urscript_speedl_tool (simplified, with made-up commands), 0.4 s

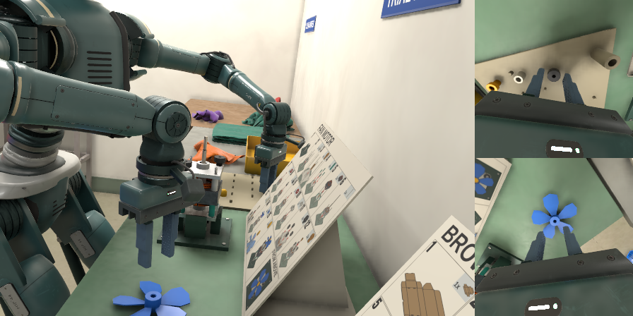R -90 324 579, 1 100 1, -60 1 -80, 36. L 125 385 1121, 0 100 0, -48 0 -88, 38. Base. Camera 421, 3 27 96, 99 -11 0

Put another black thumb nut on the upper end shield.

right: speedl(in_tool([0.000, 0.000, 0.000, 0.00, 0.00, 0.00]), a=5)
right: rq_move(171)
left: speedl(in_tool([0.000, 0.000, 0.011, 0.01, 0.00, 0.01]), a=5)
left: rq_move(168)
set_base([0.000, 0.000, 0.000])
